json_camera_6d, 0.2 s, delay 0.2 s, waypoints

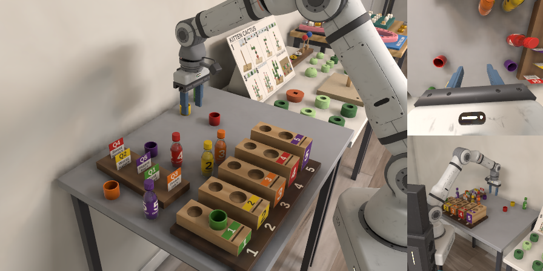R -35 -88 1083, -2 84 54, -60 42 -68, 55. Base. Camera 1417, 1 -84 -54
{"arm": {"position": [-0.035, -0.088, 1.083], "rotation": [0.797, 0.337, -0.502, -0.604, 0.420, -0.677], "gripper": 0.055}, "base": [0.000, 0.000, 0.000]}

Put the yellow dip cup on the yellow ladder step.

{"arm": {"position": [-0.056, -0.122, 1.210], "rotation": [0.796, 0.340, -0.500, -0.604, 0.420, -0.677], "gripper": 0.055}, "base": [0.000, 0.000, 0.000]}
